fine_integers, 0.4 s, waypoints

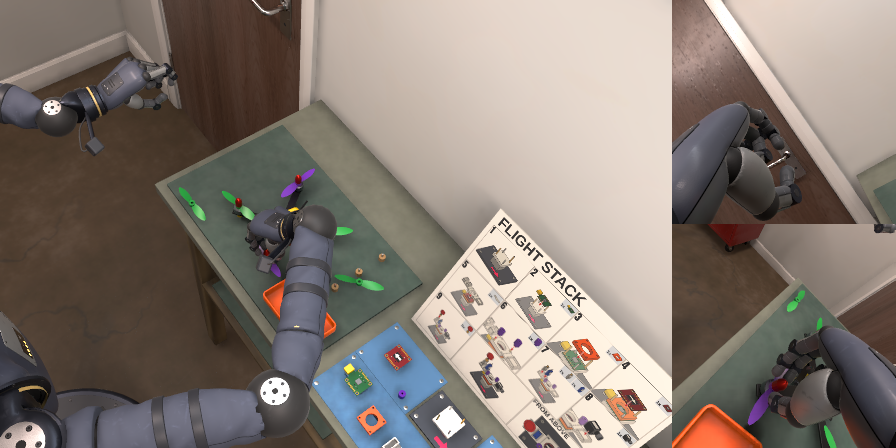R 572 -73 63, 0 0 -100, -12 99 0, 17, tips 15 31 124, 24 63 125, 6 63 125, -10 40 66, -22 40 59. L 599 270 210, 81 -10 -58, -58 7 -81, 10, tips 18 -29 106, 18 -65 108, 6 -44 74, -10 -40 66, -22 -39 60. Camera 176 -637 1246, 39 38 -84, 76 -64 6
57151,-7256,6282,1945,-31303,59,1655,1492,3113,12387,2410,6259,12485,630,6277,12482,-1016,4017,6591,-2161,3955,5916,59919,27048,20955,-15626,17685,-9107,1028,1767,-2914,10634,1793,-6530,10790,586,-4354,7372,-1010,-4011,6587,-2150,-3883,5967

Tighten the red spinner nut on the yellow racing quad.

57275,-7124,6282,13860,-28140,90,1581,1493,3158,12364,2409,6264,12483,629,6306,12469,-1019,4103,6601,-2091,3970,5875,59864,27074,20815,-15621,17697,-9115,1044,1735,-2844,10648,1797,-6519,10799,581,-4363,7392,-1016,-4037,6599,-2088,-3884,5918
